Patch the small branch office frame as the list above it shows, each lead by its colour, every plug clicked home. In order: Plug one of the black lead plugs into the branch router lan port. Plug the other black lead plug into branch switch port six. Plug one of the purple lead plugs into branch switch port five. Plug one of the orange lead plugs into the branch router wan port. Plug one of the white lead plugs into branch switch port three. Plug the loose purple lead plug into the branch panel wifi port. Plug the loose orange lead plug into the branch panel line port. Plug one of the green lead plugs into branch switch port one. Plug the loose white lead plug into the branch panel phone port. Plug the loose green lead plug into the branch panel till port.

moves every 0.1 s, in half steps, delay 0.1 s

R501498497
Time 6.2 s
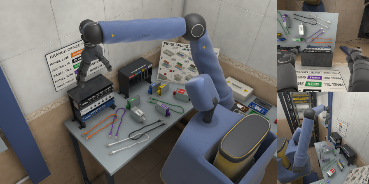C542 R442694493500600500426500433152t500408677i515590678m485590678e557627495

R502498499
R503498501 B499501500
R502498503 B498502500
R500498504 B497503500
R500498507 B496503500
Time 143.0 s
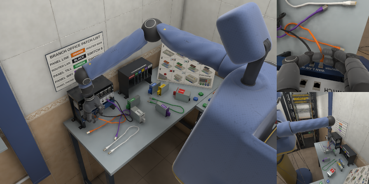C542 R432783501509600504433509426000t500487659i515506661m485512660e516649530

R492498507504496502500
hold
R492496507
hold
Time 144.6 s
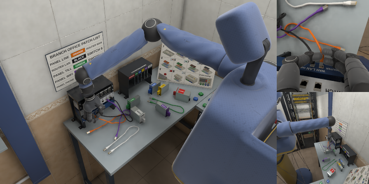C542 R432783502509600504432509427000t500487659i515506661m485512660e516650531

Rt500508495
Rt500511493i500491494m500491495
Rt500509494i500492495m500492496
R498498497t500511493i500491494m500491495
Rt500512493i500490494m500490495
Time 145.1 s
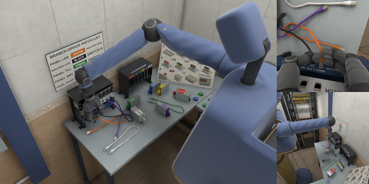C542 R432783502509600504432509427000t500487659i515506661m485512661e516650531

R498498497t500514492i500489493m500488494
Rt500515490i500488492m500487493
R498498497i500487492
Rt500515490
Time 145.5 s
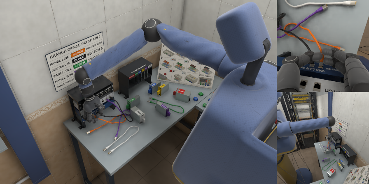C542 R432783501509600504432509427000t500487659i515506661m485512660e516650530

hold
hold
R497496499501498502500
R498498501503496501500
R498498501503496501500
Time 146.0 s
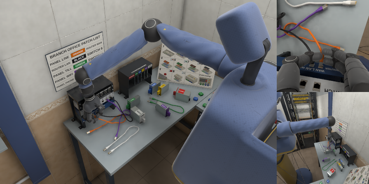C542 R432783501508600504433509426000t500487659i515506661m485512660e516650530

hold
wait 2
R499496498500500500500
R500496496499502498500
R501496495
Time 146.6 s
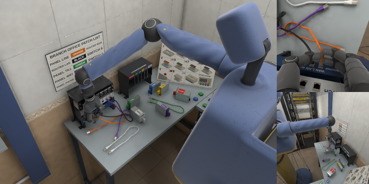C542 R432783501508600505434509426000t500487659i515506661m485512660e516650530

hold
Rt500512492i500489493m500489494
Rt500509495i500492495m500492496
Rt500508496i500493496m500493497
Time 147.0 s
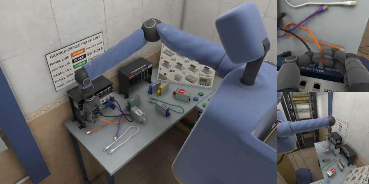C542 R432783501509599505433509426000t500487659i515506661m485512660e516650530

hold
Rt500508495
hold
hold
hold
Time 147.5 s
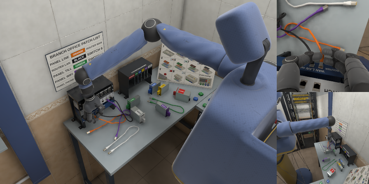C542 R432783501509599505433509426000t500487659i515506661m485512661e516650530

R500498496
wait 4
R499498498
hold
R499496498
hold
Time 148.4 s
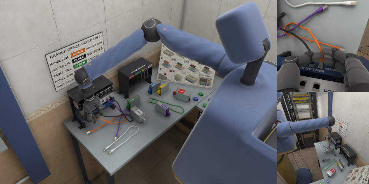C542 R432783501509599505433509426000t500487659i515506661m485512661e516650530

hold
hold
R501498497
hold
R502498499
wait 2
